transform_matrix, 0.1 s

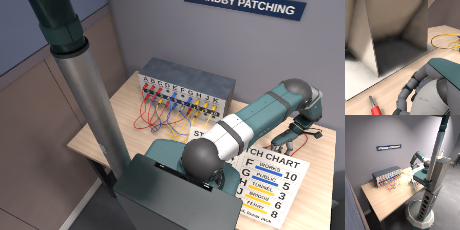R 418 -240 45, -47 -22 -85, -44 90 1, 0, tips 17 39 106, 19 51 107, 6 44 69. Base. Camera -235 -90 963, 56 33 -76, 46 -89 -5
matrix: -0.761 -0.443 -0.473 0.418 -0.384 0.896 -0.222 -0.240 0.523 0.013 -0.852 0.045; gripper: 0.000; thumb: 0.017 0.039 0.106; index: 0.019 0.051 0.107; middle: 0.006 0.044 0.069
base: 0.000 0.000 0.000

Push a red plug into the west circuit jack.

matrix: -0.764 -0.442 -0.470 0.415 -0.383 0.897 -0.220 -0.239 0.519 0.012 -0.855 0.047; thumb: 0.018 0.041 0.105; index: 0.020 0.049 0.107
base: -0.001 0.000 0.000
